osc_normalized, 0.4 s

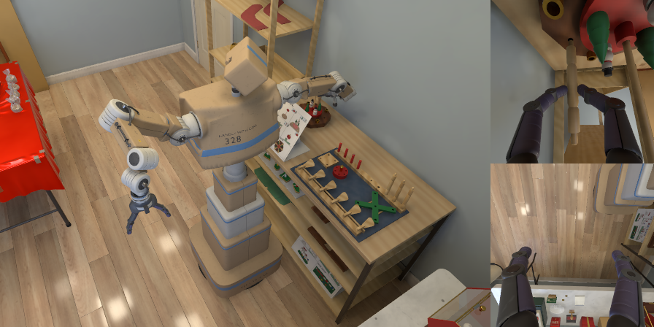R 288 -520 346, 0 0 -100, 0 100 0, 126, tips 0 -74 146, 0 74 147. L -248 772 134, -79 7 -61, -10 -100 0, 13, tips 0 15 146, 0 -14 146. Base. Camera 1087 -615 1417, -59 37 -72, 51 86 2

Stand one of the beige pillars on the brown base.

[0.000, 0.000, 0.000, 0.000, 0.000, 0.000, -1.00, 0.000, 0.000, 0.000, 0.000, 0.000, 0.000, -0.003, 0.003, -0.011, 0.000, 0.000, 0.000, 1.00, 0.000, 0.000, 0.000, 0.000, 0.000, 0.000, 0.000, 0.000, 0.000]
